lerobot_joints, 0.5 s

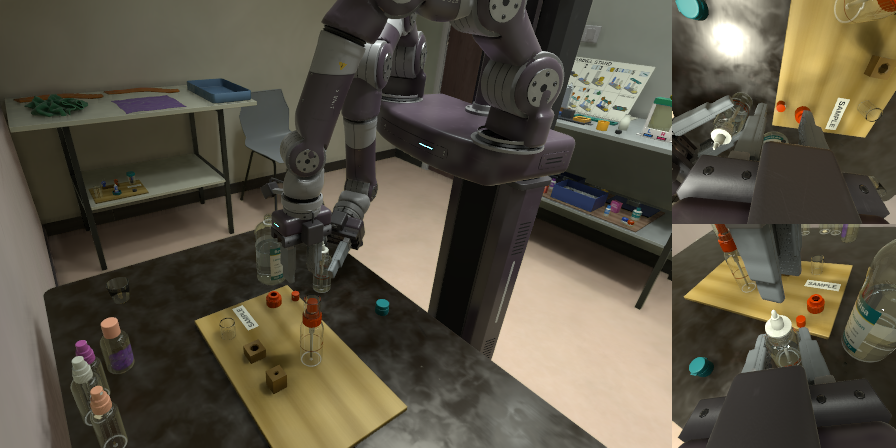R joints -41 53 60 80 0 -77 0, 388 97 55, 68 59 -43, 66 -75 1, 36. L joints -7 41 31 89 -1 19 109, 449 140 92, 1 0 -100, 98 18 1, 41. Torso joints 727. Base. Camera 673 730 537, -39 -79 -48, -91 42 4
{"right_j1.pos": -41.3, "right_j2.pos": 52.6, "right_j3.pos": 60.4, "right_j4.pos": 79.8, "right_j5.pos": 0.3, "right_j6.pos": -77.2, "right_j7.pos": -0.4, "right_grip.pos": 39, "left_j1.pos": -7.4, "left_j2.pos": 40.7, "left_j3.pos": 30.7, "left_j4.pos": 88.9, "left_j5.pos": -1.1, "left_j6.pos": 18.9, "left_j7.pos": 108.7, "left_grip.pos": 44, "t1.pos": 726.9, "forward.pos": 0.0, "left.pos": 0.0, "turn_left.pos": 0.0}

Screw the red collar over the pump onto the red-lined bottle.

{"right_j1.pos": -41.4, "right_j2.pos": 52.8, "right_j3.pos": 60.3, "right_j4.pos": 79.5, "right_j5.pos": 0.4, "right_j6.pos": -77.2, "right_j7.pos": -0.5, "right_grip.pos": 30, "left_j1.pos": -9.1, "left_j2.pos": 49.6, "left_j3.pos": 27.3, "left_j4.pos": 78.7, "left_j5.pos": -0.3, "left_j6.pos": 23.6, "left_j7.pos": 148.8, "left_grip.pos": 44, "t1.pos": 726.8, "forward.pos": -0.1, "left.pos": 0.2, "turn_left.pos": 0.0}
